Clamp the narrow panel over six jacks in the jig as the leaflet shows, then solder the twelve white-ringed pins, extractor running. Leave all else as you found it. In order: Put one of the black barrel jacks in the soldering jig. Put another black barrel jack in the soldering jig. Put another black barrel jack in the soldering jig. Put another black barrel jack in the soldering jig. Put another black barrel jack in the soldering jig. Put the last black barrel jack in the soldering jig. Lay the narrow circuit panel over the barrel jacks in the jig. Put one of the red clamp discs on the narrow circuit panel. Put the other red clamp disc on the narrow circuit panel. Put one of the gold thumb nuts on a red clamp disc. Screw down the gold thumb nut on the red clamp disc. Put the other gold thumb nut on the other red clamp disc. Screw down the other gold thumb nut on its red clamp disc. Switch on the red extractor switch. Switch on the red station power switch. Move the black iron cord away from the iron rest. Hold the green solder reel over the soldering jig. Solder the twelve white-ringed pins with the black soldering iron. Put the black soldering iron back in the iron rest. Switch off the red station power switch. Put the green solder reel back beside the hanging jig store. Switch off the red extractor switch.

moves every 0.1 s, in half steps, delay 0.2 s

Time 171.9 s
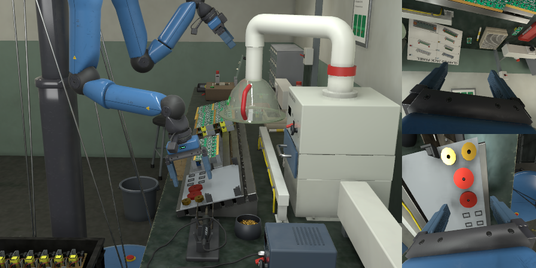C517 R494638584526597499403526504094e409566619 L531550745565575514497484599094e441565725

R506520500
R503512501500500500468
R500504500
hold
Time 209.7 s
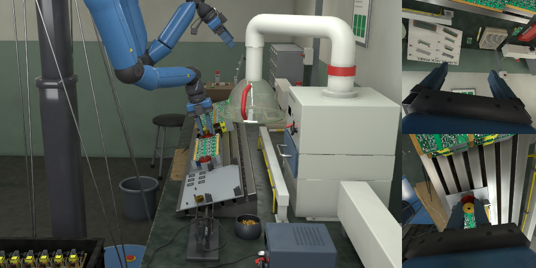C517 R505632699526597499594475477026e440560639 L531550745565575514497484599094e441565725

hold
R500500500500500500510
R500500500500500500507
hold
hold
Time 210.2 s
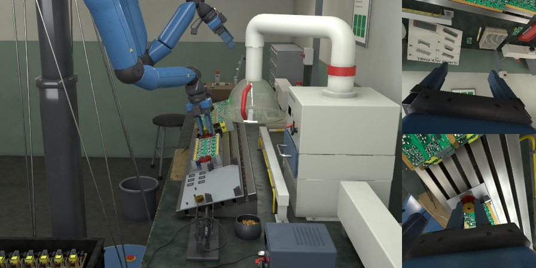C517 R505632699526597499592475469028e440560639 L531550745565575514497484599094e441565725

hold
hold
R500500500498490501500
R500500500487452500500
R500500500477416500500
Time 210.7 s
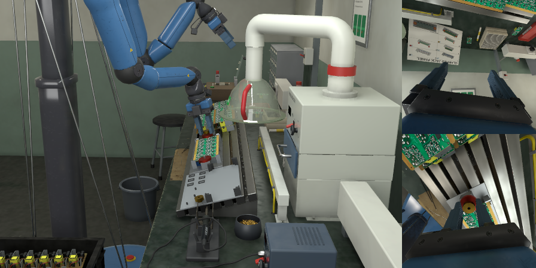C517 R505633699526597499592475470033e440560639 L531550745565575514497484599094e441565725

R498500501473402501500
R500498500473400501500
R500498500473400501500
R500500500473398501500
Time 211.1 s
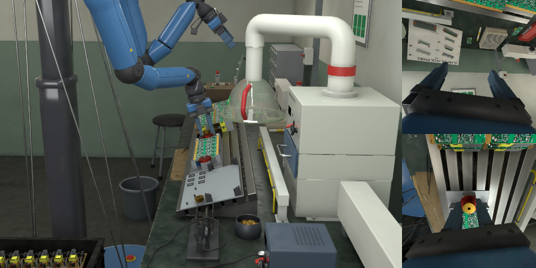C517 R505633699526597499591476533033e440560639 L531550745565575514497484599094e441565725

R500500500473398501500
R499500498473398501500
R500500500473398501500
R500500500471398502500
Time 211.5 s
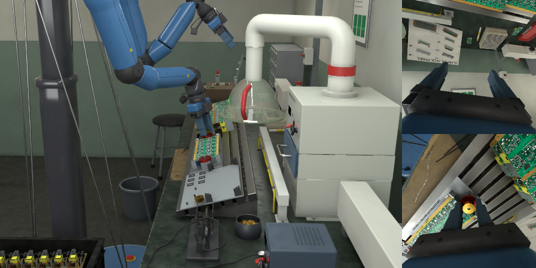C517 R505633699526596499541490591033e440560639 L531550745565575514497484599094e441565725

R500498500471400502500
R500498500473398501500
R500500500473398501500
R500500500473400501500
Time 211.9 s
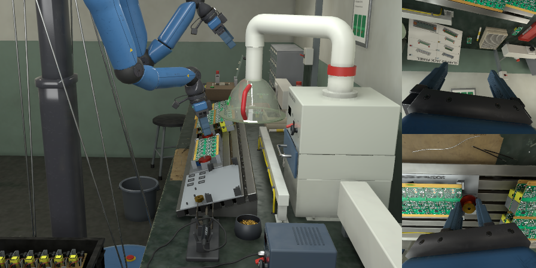C517 R505632699526597499466510593033e440560639 L531550745565575514497484599094e441565725

R498498501473400501500
R500500500473398501500
R500500500473398501500
R500500500473398501500
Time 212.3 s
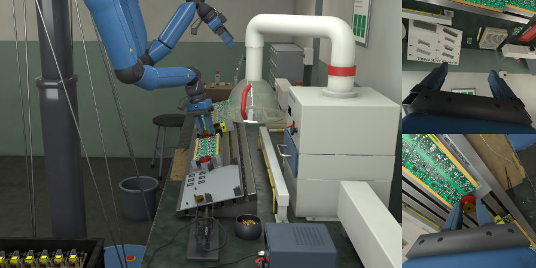C517 R505632699526597499411524540033e440560639 L531550745565575514497484599094e441565725

R500500500473398501500
R500500500472398499500
R500498500472400499500
R497498499473400501500
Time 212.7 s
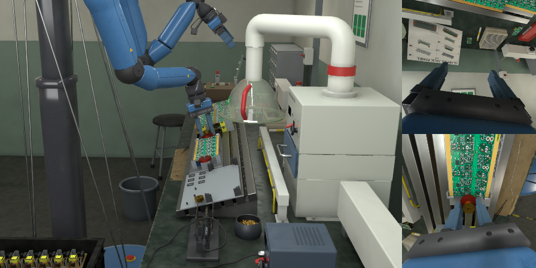C517 R505633699526597499415523452033e440560639 L531550745565575514497484599094e441565725

R500498500473398501500
R500500500473398501500
R500500500473398501500
R500500500473400501500
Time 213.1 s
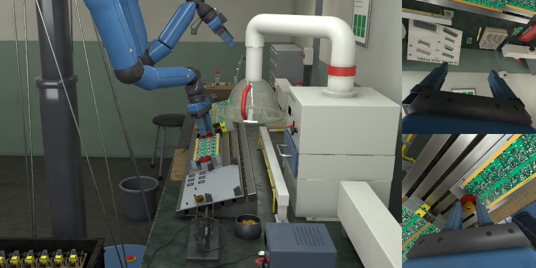C517 R505632699526597499465509407033e440560639 L531550745565575514497484599094e441565725

R500500500473400501500
R500500500475408501500
R500500500485444499500
R500498500496482499500
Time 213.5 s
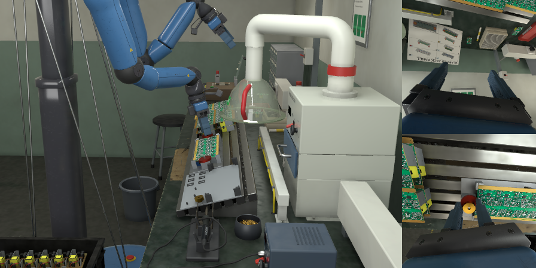C517 R505633699526597499539489408033e440560639 L531550745565575514497484599094e441565725

hold
hold
R499500498500500500467
hold
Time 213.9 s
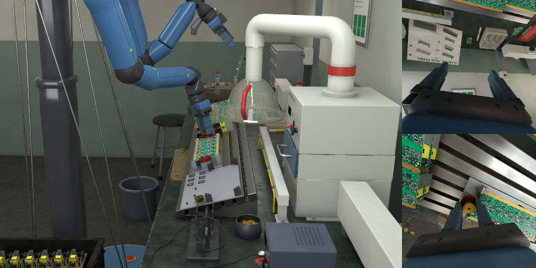C517 R505632699526597499553485416033e440560639 L531550745565575514497484599094e441565725

hold
hold
hold
R500500500
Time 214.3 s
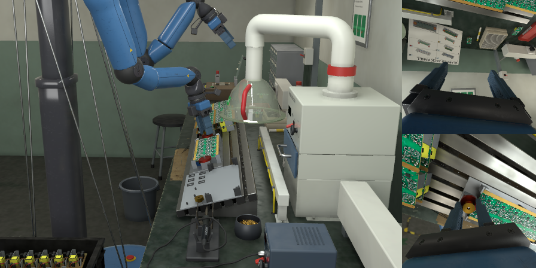C517 R505633699526597499553485416026e440560639 L531550745565575514497484599094e441565725

R500500500502510499500
R500500500513548500500
R500500500523584500500
R500500500527598499500
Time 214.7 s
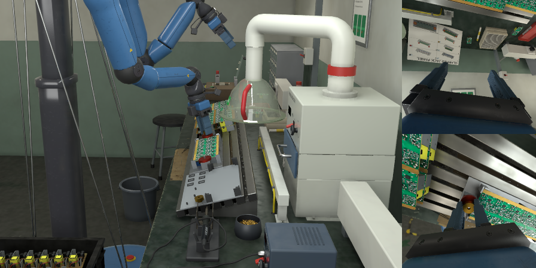C517 R505633699526597499530491405025e440560639 L531550745565575514497484599094e441565725

R500500500527600499500
R500500500527602499500
R500500500527602499500
R500500500527600499500
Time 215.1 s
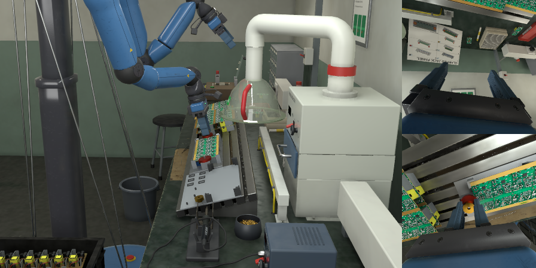C517 R505633699526597499465509407025e440560639 L531550745565575514497484599094e441565725

R500500500527602499500
R500500500527602499500
R500500500527602499500
R500500500527602499500
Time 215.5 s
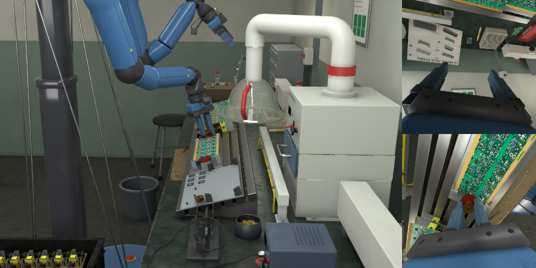C517 R505633699526597499411523461025e440560639 L531550745565575514497484599094e441565725

R500500500527602499500
R500500500527602499500
R499500498527600499500
R499500498527600499500
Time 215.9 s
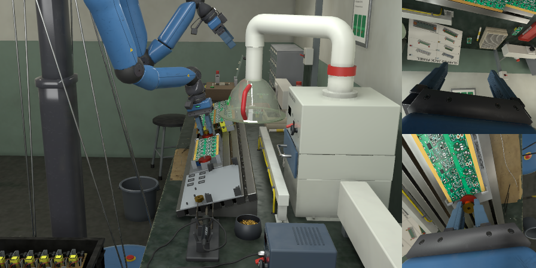C517 R505633699526597499411524539025e440560639 L531550745565575514497484599094e441565725

R500500500527602499500
R500500500527602499500
R500500500527602499500
R500500500527602499500
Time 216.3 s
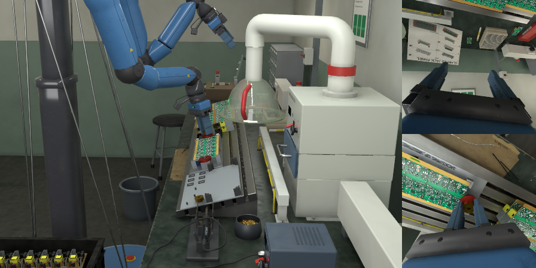C517 R505633699526597499465510593025e440560639 L531550745565575514497484599094e441565725

R500500500527602499500
R500500500527600499500
R500500500527602499500
R500500500527602499500
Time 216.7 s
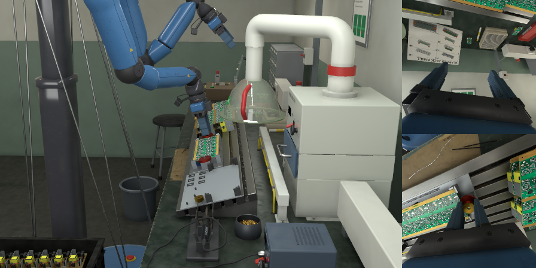C517 R505633699526597499540490591025e440560639 L531550745565575514497484599094e441565725

R500500500527600499500
R500500500527602499500
R500500500527602499500
R500500500527602499500
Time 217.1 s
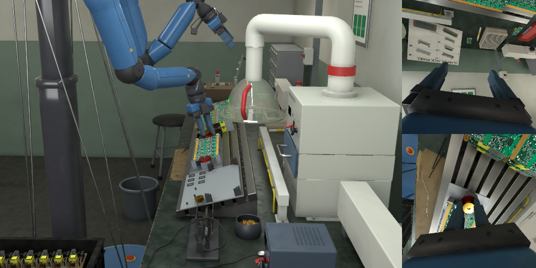C517 R505633699526597499594475524025e440560639 L531550745565575514497484599094e441565725

R500500500525592497500
R500500500515554499500
hold
hold
